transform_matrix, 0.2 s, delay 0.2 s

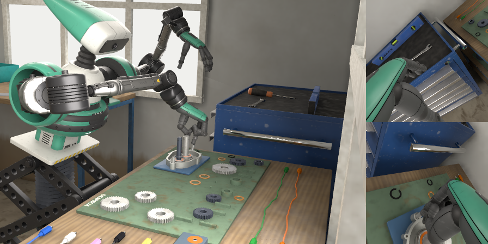R 515 11 65, 1 1 -100, 79 61 1, 0, tips 21 44 80, 17 48 125, 6 44 74, -10 40 66, -22 39 60. L 379 330 266, 0 0 -100, -100 0 0, 96, tips 15 12 123, 21 -106 124, 4 -106 125, -13 -107 122, -28 -104 102. Base. Camera 962 -1169 422, -37 90 -23, 92 39 5
right matrix: -0.613 0.790 0.008 0.515 0.790 0.613 0.012 0.011 0.005 0.013 -1.000 0.065; gripper: 0.000; thumb: 0.021 0.044 0.080; index: 0.017 0.048 0.125; middle: 0.006 0.044 0.074; ring: -0.010 0.040 0.066; little: -0.022 0.039 0.060
left matrix: 0.000 -1.000 0.001 0.379 -1.000 0.000 -0.001 0.330 0.001 -0.001 -1.000 0.266; gripper: 0.096; thumb: 0.015 0.012 0.123; index: 0.021 -0.106 0.124; middle: 0.004 -0.106 0.125; ring: -0.013 -0.107 0.122; little: -0.028 -0.104 0.102
base: 0.000 0.000 0.000

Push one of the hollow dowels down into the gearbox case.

right matrix: -0.613 0.790 -0.007 0.516 0.790 0.613 0.004 0.011 0.008 -0.003 -1.000 0.046; thumb: 0.021 0.045 0.081; index: 0.018 0.047 0.124; middle: 0.006 0.044 0.075; little: -0.022 0.039 0.059
left matrix: 0.000 -1.000 0.000 0.379 -1.000 0.000 0.000 0.330 0.000 0.000 -1.000 0.266
